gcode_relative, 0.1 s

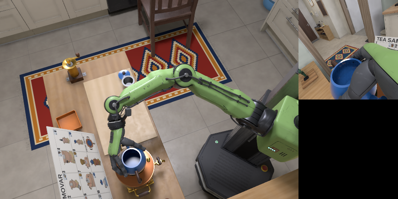R 496 -473 334, 7 81 -59, 100 -8 0, 96, tips 14 -12 123, 21 102 125, 4 100 126, -13 99 122. Camera 633 -306 1249, -38 -25 -89, -53 85 -1

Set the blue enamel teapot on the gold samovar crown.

G91 G1 X0.6 Y-0.5 Z-2.5 A0.0 B0.0 C0.0 S82.8
M100 (thumb) 0.8 -1.2 0.9
M100 (middle) -0.9 -1.0 0.8
